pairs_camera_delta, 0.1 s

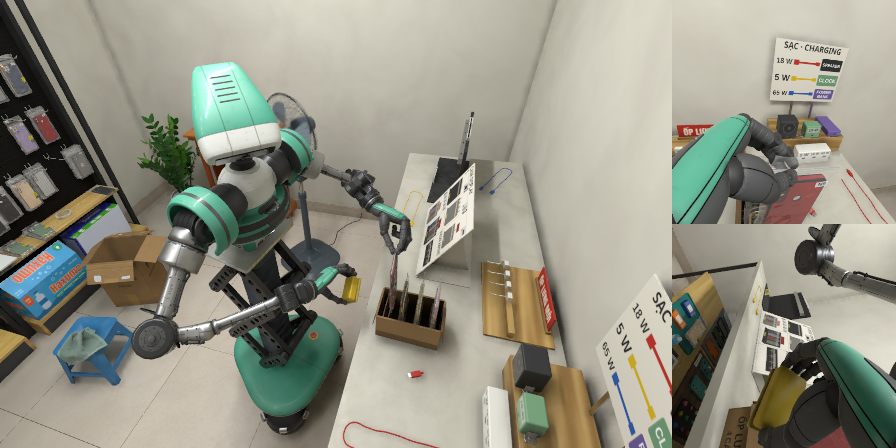R 33 203 1091, 79 43 43, 21 -85 47, 71, tips 15 3 124, 21 89 125, 4 90 125, -12 90 121, -27 85 109. L 159 68 921, 1 98 -18, -95 7 31, 0, tips 17 -41 124, 24 -53 125, 7 -52 125, -10 -43 56, -22 -42 51. Base. Camera 1828, -5 -77 -63

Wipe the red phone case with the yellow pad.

R: position x=+0 y=+0 z=+0 grip=-15 thumb thumb_x=-1 thumb_y=+15 thumb_z=+0 index index_x=-1 index_y=-8 index_z=+0 middle middle_x=+0 middle_y=-4 middle_z=+0 ring ring_x=+0 ring_y=-2 ring_z=+0 | L: position x=+1 y=+3 z=+4 rotation rx=+0.3 ry=+0.7 rz=+0.0 thumb thumb_x=+2 thumb_y=-21 thumb_z=-9 index index_x=-3 index_y=+9 index_z=-4 middle middle_x=-2 middle_y=+10 middle_z=-6 ring ring_x=+0 ring_y=+0 ring_z=+0 little little_x=+0 little_y=+0 little_z=+0 | base forward=+0 left=+0 turn_left=+0.0
